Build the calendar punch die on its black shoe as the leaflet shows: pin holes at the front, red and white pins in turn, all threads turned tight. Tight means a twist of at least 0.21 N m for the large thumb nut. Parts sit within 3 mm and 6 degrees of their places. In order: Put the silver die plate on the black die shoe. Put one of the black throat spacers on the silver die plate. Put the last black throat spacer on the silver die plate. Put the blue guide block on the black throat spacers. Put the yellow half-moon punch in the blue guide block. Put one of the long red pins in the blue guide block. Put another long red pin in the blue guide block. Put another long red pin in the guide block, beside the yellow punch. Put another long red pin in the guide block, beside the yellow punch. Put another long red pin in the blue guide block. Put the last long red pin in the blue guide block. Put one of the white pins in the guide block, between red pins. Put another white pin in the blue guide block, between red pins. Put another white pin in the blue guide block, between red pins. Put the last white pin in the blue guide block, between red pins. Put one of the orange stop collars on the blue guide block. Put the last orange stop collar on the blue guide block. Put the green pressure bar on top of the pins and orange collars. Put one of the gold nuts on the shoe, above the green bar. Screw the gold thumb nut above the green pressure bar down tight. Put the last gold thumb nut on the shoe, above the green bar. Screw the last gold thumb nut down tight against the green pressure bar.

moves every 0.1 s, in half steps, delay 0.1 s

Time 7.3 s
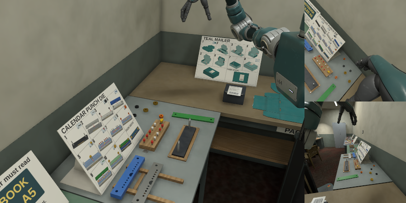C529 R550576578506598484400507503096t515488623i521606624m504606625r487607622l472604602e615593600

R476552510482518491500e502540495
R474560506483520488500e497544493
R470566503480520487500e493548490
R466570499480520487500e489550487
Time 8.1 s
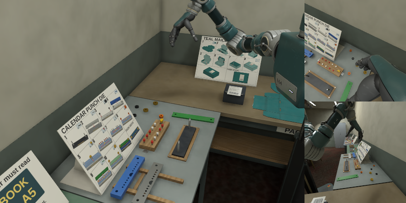C529 R536605576517587454408532525096t515488623i521606624m504606625r487607622l472604602e610612595

R450590453482514482500e466554472
R450588442483514484500e463552469
R448586430485512483500e458548465
R449584418489510481500e453544463
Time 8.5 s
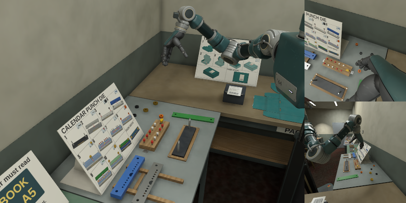C529 R525624564524577441417548529096t515488623i521606624m504606625r487607622l472604602e602622588

R449580405491506482500e449540458
R449576396495504485500
R453568385497502486500
R457562379500502487500e441524451
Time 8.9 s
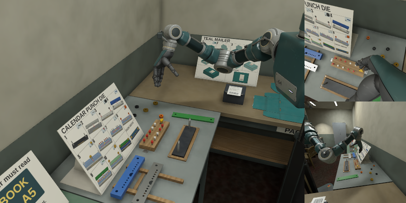C529 R514641542532571437425559529096t515488623i521606624m504606625r487607622l472604602e590630579

R460556373503500488500e438516450
R467550369506498490500e437510448
R471542367510496493500e438504446
R478534368513494498500e438498446
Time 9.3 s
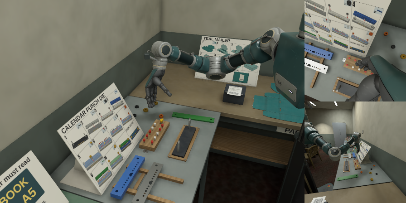C529 R507652515539571441430564530096t515488623i521606624m504606625r487607622l472604602e576633567

R483530373513494500500e440492445
R489526376517494503500e442488444
R491522382519494506500e442480444
R495518389520492508500e444476445
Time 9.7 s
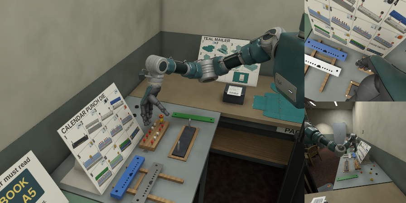C529 R503659489541578453427559534096t515488623i521606624m504606625r487607622l472604602e564630555

R498514401519492511500e450472447
R500512409520494515500e454470447
R500512418521494516500e458466449
R500510427519494517500e460464450
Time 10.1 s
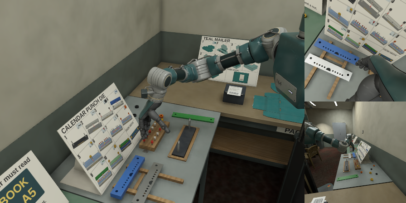C529 R502662470536588467420547538096t515488623i521606624m504606625r487607622l472604602e553623543

R500506436519494517500e467464454
R498504445519494520500e469464455
R497504453519494520500e474464459
R496504460517494521500e476466460
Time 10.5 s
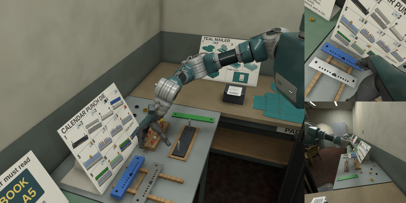C529 R501664459524595482413530540096t515488623i521606624m504606625r487607622l472604602e547616533

R495500467514494520500e479466466
R495500471513494518500e482468469
R495498476512496516500e486470471
R493498481511496517500e490476474
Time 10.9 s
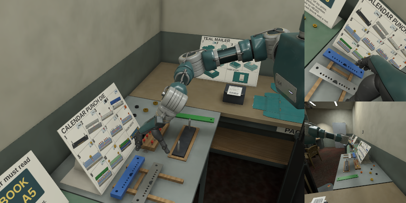C529 R499664453512599492409514538096t515488623i521606624m504606625r487607622l472604602e543609526

R493496486510496515500e491478478
R495498489508496512500e492482479
R497498490506498508500e495486485
R497498495503498507500e495486489
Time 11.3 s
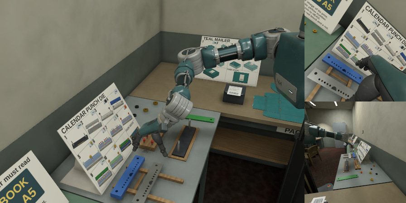C529 R497664451503600499407503537096t515488623i521606624m504606625r487607622l472604602e541605522

R500496496503498505500
R501498497
hold
hold
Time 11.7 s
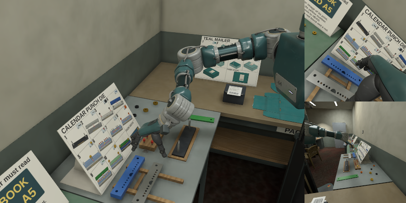C529 R496664451500600500407500536096t515488623i521606624m504606625r487607622l472604602e541603522

hold
hold
hold
R505498496
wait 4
Ri501500500r500494501l500499500
Ri502500500m501500500r500467498l502482507
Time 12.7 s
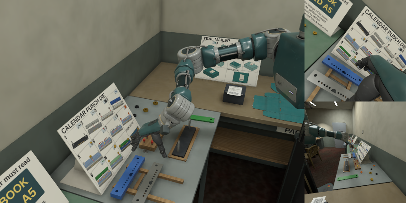C529 R496663450500600500407500536096t515488623i521606624m504606625r487607622l472604602e541603522

Rm502500500r502439474l505451500
Ri502500500m502500500r502446453l507438474
Rr504471453l505458454
Rr502494474l504485462
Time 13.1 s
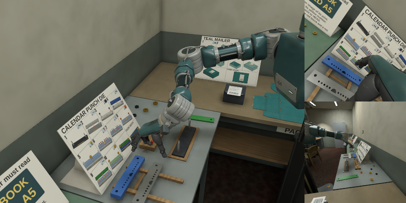C529 R496663450500600500407500536096t515488623i524605624m506606625r490542586l477543590e541603522

Rr500499492l500501483
Rr500500495l501501494
R504510498t500505501i500492501m500495500r500501496l500501496
R502532499t500510501i500486501m500489500
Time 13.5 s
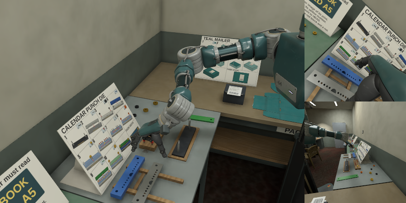C529 R496664450500600500407500536096t515488623i524605624m506606625r490540568l479539561e541604522

R502560499t500511501i500486500m500488500
R500586500t500512500i500496500m500488500
R501600502t500505500i500497500m500495500e514548484
R501600502t500505500m500495500e515544481
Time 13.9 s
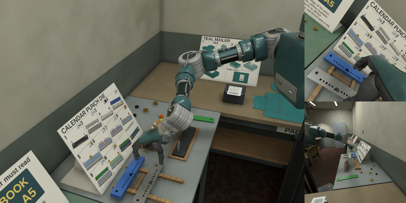C529 R496678451501600500407501536074t515502624i524591625m506591625r490541567l479539559e543612519

R502588499t500506500i500494500m500498500r500500499e515540480
R502572499t500502500i500499500e514536482
R502550499e511526486
R502524499
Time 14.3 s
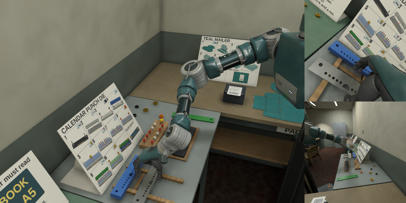C529 R496696451500600500407500536066t515506624i524587625m506589625r490541566l479539559e546619516

hold
hold
R502506499501502502500t500502500i500498500m500498500
R500514500t500505500i500495500m500495500
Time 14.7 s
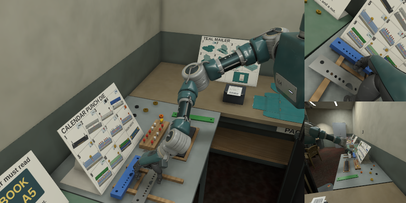C529 R496698451500600500407500536068t515506624i524588625m506589625r490541566l479539559e547620516

R502518499500502500500
R504516498t500505500i500495500m500495500
R503512496t500505500i500495500m500495500
R501508497i500495500m500495500
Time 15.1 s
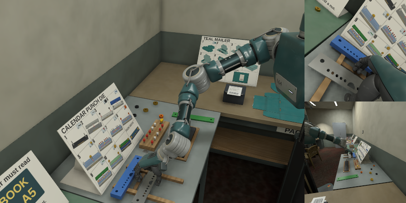C529 R496701451500600500407500537056t515511624i524582625m506583625r490541566l479539559e548622514

R502504499t500504500i500495500m500495500
Rt500504500i500495500m500495500
Rt500504500i500495500m500495500
Rt500504500i500495500m500495500
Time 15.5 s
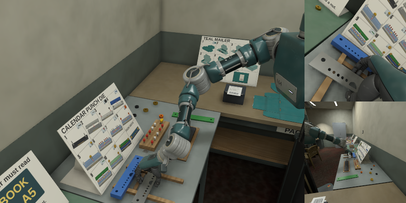C529 R496702451500600500407500537045t515516624i524576625m506576625r490541566l479539559e548622514

Rt500504500i499500500m500499500
Rt499500500i500499500m500499500
Rt500507499i499495499m500496499l500500499
Rt501515497i499491498m500492497r500500497l500500497
Rt502520496i499489498m500489497l501500497
Rr500500497
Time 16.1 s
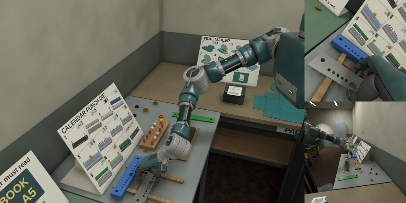C529 R496702451500600500407500537039t515519624i523573625m506574625r490541563l479539557e548622514

Rt502520496i499489498r500500497l501501498
R502492499m500490497l500500498
R503470501r499500497l500500498
R504444505r499500497l500500498
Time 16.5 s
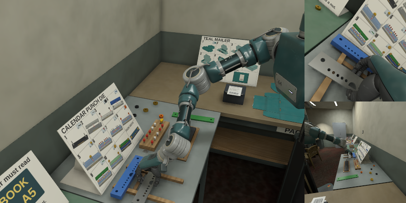C529 R496700451500600500407500537039t515519624i524573625m506573625r490540560l479540554e547622515

R511420519e482458540
R520410537r500501497l500501498e483452557
R532420560e492460575
R543440579e504470591
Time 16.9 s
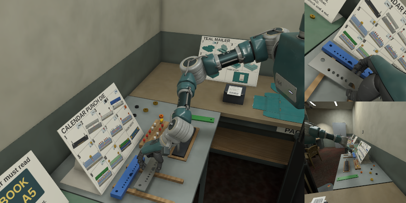C529 R499684459500600500407500537039t516519624i524573625m507573625r490541557l478541552e545613527

R550466594r500501499l500501499e515478599
R552482597e527484600
R553494601e535486599
R553498601r500502499e542486595
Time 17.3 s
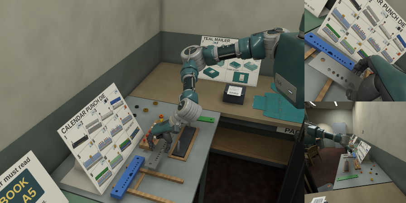C529 R510679479499600500407500537039t515519624i524573625m507573625r490542556l478542551e550609549

R555500600e549484596
R555498600e557482595
R553498599e564480591
R552498597e571476586
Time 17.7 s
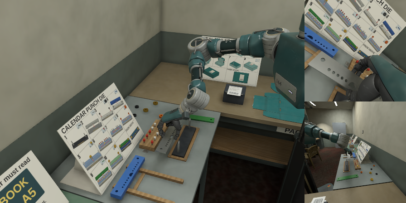C529 R521680501500600500407500537039t515519624i524573625m507573625r490543556l478542551e561606569

R548500590e573478578
R547504582e571476568
R539510566
R527514547
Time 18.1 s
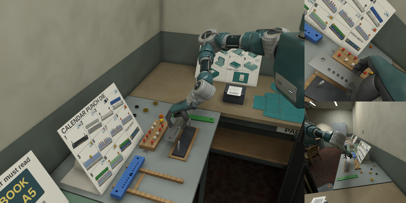C529 R530681519500600500407500537039t515519624i524573625m507573625r490543556l478542551e576601584

R514510524
R506502508
hold
hold
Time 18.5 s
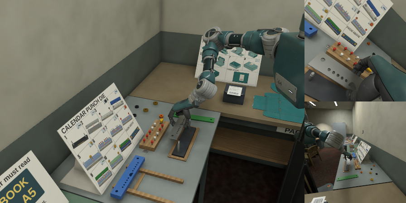C529 R531683523500600500407500537039t515519624i524573625m507573625r490543556l478542551e579601586

R513500494
R522504491502500499500
R531508487
R531510487
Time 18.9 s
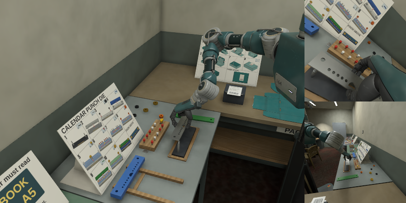C529 R535684522500600501407500537039t515519624i524573625m507573625r490543556l478542551e578602585

R524514490502500499500
R513514494
R505508497
R504502498
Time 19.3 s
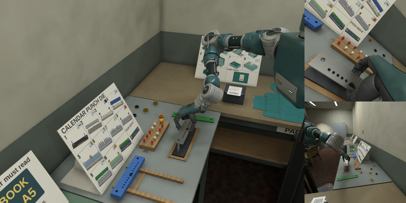C529 R538687520501600502407500537039t515519624i524573625m507573625r490543556l478542551e578605584

hold
hold
hold
R501500497
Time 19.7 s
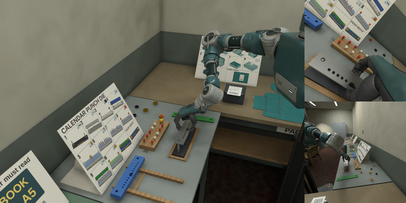C529 R539688521501600502407500537039t515519624i524573625m507573625r490543556l478542551e578605584

R503502496
R503506496
R502508499
R502508499
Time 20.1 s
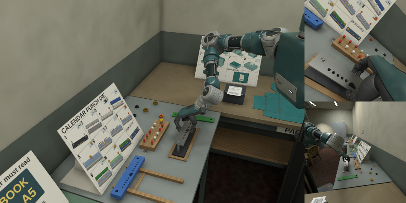C529 R538689520501600502407500537039t515519624i524573625m507573625r490543556l478542551e578606584

R504506498
R504502498
hold
R502498499
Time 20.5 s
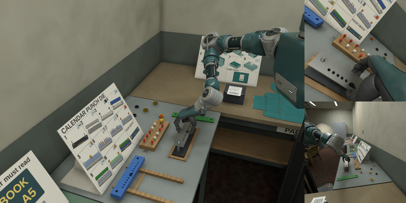C529 R539691521501600502407500537039t515519624i524573625m507573625r490543556l478542551e578606584

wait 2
R503502496
R503506496
R502508499t501520495i500490498m499490497e496498497
R502508499
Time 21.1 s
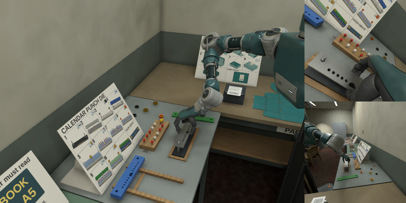C529 R539692520501600502407500537039t515519624i524573625m507573625r490543556l478542551e577607583

R501508497
R504510498
R504510498
R502508499
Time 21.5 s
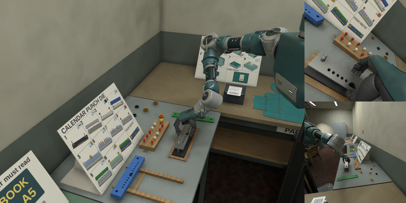C529 R539695521501600502407500537039t515519624i525573625m506573625r490543556l478542551e577608582

R501508497
R502508499
R504508498
R504508498
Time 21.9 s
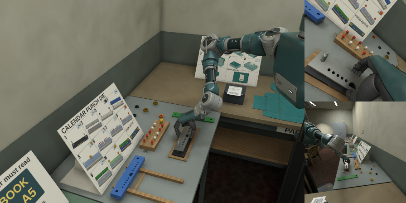C529 R539697521501600502407500537039t515519624i525573625m506573625r490543556l478542551e576609582

R501508497
R502510499
R502508499
R503508496
